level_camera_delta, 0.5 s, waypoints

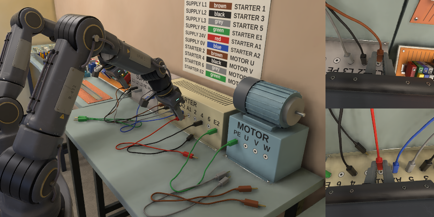R 59 447 989, 42 87 28, -56 0 83, 12. L -184 447 1346, 42 86 29, -56 0 83, 12. Base. Camera 526, 0 39 92, 100 0 0

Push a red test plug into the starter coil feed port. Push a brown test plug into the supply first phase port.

R516500510500500500488 L517500510500500500488 B500500500
